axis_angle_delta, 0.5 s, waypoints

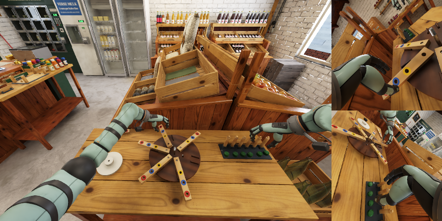R 449 -378 1012, 0 0 -100, 64 77 0, 42, tips 13 12 105, 17 67 106, 4 67 105. L 610 27 922, 6 -28 -96, -33 90 -29, 43, tips 13 -12 104, 18 -67 106, 3 -67 105. Base. Head 1 32. Camera 135 0 1412, 79 1 -61, 1 -100 0

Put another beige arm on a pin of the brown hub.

right position: 0.0 -0.1 0.0; gripper: 4.2; thumb: 0.0 0.0 0.0; index: 0.0 0.0 0.0; middle: 0.0 -0.1 0.0
left position: 0.0 0.8 -0.5; rotation: -0.97 -0.20 0.09 9.8; gripper: 4.1; thumb: 0.0 0.0 0.0; index: 0.0 0.1 -0.1; middle: 0.0 0.1 0.0
base: 0.0 0.0 0.0
